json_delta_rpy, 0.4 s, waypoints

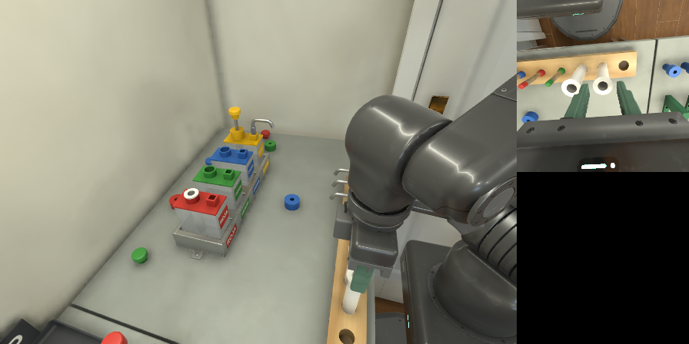R 296 117 146, 0 0 -100, -1 100 0, 41. Base. Camera 342 376 516, 29 -74 -61, -95 -32 -7

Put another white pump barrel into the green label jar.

{"arm": {"position": {"x": 0.0, "y": 0.3, "z": -9.9}, "rotation": {"roll": 0.1, "pitch": -0.1, "yaw": 0.0}, "grip": 0.24}, "base": {"forward": 0.0, "left": 0.1, "turn_left": 0.0}}
